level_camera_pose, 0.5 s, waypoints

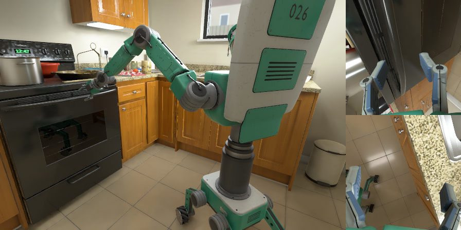R 547 71 1460, -15 94 31, 90 0 43, 116. L -547 238 1074, -79 54 30, 49 84 -22, 55. Base. Camera 1105, 1 32 95, 100 -2 0
R637518615485594531590500543116 L363560518421554530549584478055 B500500500

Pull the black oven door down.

L351558513421560510554577466055
